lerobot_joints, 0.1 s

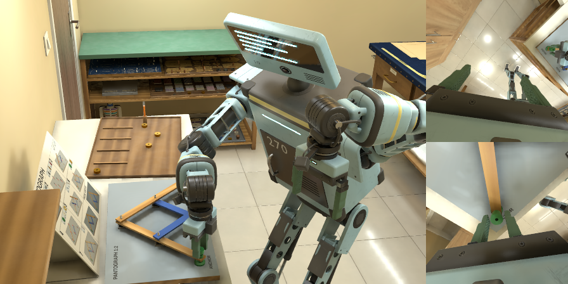R joints 93 -11 -64 58 57 -103 126, 530 89 69, 0 0 -100, -91 -42 0, 33. L joints 1 132 34 84 128 -99 18, 452 418 389, 0 0 -100, 0 -100 0, 110. Torso joints 444. Base. Camera 1245 1063 1067, -54 -70 -47, -79 61 1
{"right_j1.pos": 92.9, "right_j2.pos": -10.9, "right_j3.pos": -64.3, "right_j4.pos": 57.9, "right_j5.pos": 57.5, "right_j6.pos": -102.9, "right_j7.pos": 126.0, "right_grip.pos": 30, "left_j1.pos": 1.4, "left_j2.pos": 132.0, "left_j3.pos": 34.3, "left_j4.pos": 84.5, "left_j5.pos": 128.3, "left_j6.pos": -98.9, "left_j7.pos": 18.0, "left_grip.pos": 100, "t1.pos": 443.7, "forward.pos": 0.0, "left.pos": 0.0, "turn_left.pos": 0.0}

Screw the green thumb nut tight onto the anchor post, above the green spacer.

{"right_j1.pos": 94.7, "right_j2.pos": -10.0, "right_j3.pos": -67.9, "right_j4.pos": 58.0, "right_j5.pos": 61.5, "right_j6.pos": -100.9, "right_j7.pos": 99.2, "right_grip.pos": 30, "left_j1.pos": 1.4, "left_j2.pos": 131.9, "left_j3.pos": 34.3, "left_j4.pos": 84.5, "left_j5.pos": 128.3, "left_j6.pos": -98.9, "left_j7.pos": 18.0, "left_grip.pos": 100, "t1.pos": 444.0, "forward.pos": 0.0, "left.pos": 0.0, "turn_left.pos": 0.0}
